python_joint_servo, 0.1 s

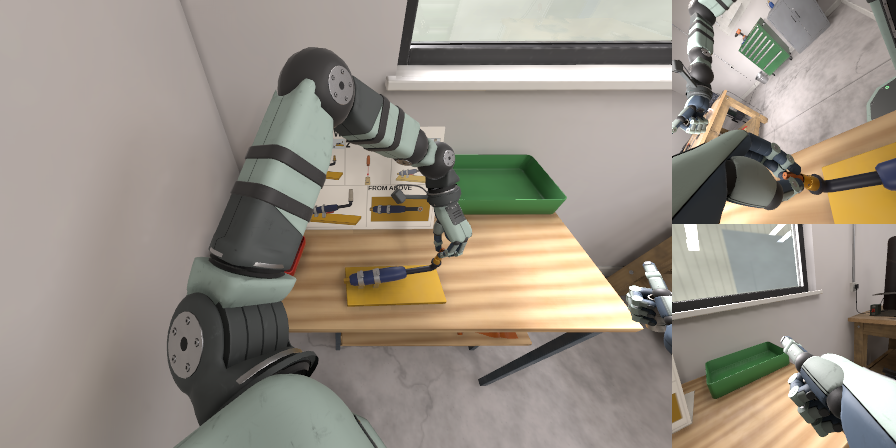R joints 112 45 52 103 -1 6 -9, 597 -63 1071, 9 85 -51, 100 -6 7, 0, tips 55 80 67, 19 34 50, 5 31 48, -10 29 45. L joints 134 25 10 91 -18 -52 -95, 500 184 1006, 3 0 -100, 14 99 0, 1, tips 14 -33 104, 21 -47 105, 6 -46 105, -9 -35 47. Torso joints 756. Base. Head 52 49. Camera 104 62 1486, 41 52 -75, 78 -62 0
right.servo_j([1.960, 0.782, 0.912, 1.793, -0.022, 0.113, -0.159])
right.gripper.move(0.000)
right.move_thumb(0.055, 0.080, 0.067)
right.move_index(0.019, 0.034, 0.050)
right.move_middle(0.005, 0.031, 0.048)
right.move_ring(-0.010, 0.029, 0.045)
left.servo_j([2.333, 0.438, 0.172, 1.588, -0.316, -0.899, -1.652])
left.gripper.move(0.001)
left.move_thumb(0.014, -0.033, 0.104)
left.move_index(0.021, -0.047, 0.105)
left.move_middle(0.006, -0.046, 0.105)
left.move_ring(-0.009, -0.035, 0.047)
torso.move(0.756)
base.move(0.000, 0.000, 0.000)
head.move(0.900, 0.850)

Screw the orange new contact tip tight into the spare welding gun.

right.servo_j([1.962, 0.783, 0.911, 1.795, -0.021, 0.113, -0.159])
right.move_thumb(0.054, 0.080, 0.067)
right.move_index(0.020, 0.037, 0.047)
right.move_middle(0.004, 0.036, 0.045)
right.move_ring(-0.010, 0.031, 0.041)
left.servo_j([2.203, 0.323, 0.182, 1.348, -0.451, -1.247, -1.876])
left.gripper.move(0.000)
left.move_thumb(0.013, -0.045, 0.100)
left.move_index(0.019, -0.041, 0.103)
left.move_middle(0.005, -0.041, 0.103)
left.move_ring(-0.009, -0.036, 0.046)
head.move(0.898, 0.850)
